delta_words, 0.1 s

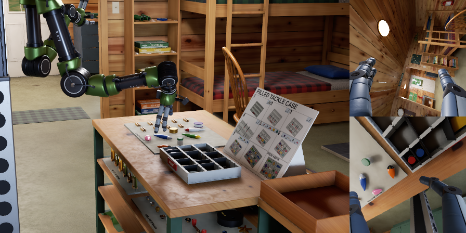R -35 582 2031, -13 99 8, -23 5 -97, 126, tips 0 -104 126, 12 33 147, -12 74 147. L -439 193 2842, 35 -29 89, 10 96 27, 126, tips 0 75 145, 12 -74 147, -12 -74 147. Base. Camera 718, 0 26 97, 100 -1 0

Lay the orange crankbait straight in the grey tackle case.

R left 9 down 29 away 77 tipaway 3 ccw 23 tipleft 5t500501500i500499500m500500500 L right 0i500500500m500500500 B500500500
